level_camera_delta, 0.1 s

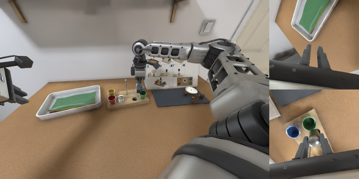R 25 305 428, 0 100 0, 1 0 -100, 29. L -389 212 228, -29 87 41, 50 50 -70, 18. Base. Head -35 38. Camera 433, 0 61 79, 100 0 0

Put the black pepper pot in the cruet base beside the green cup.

R483516497500500500497 L500500500 B500500500
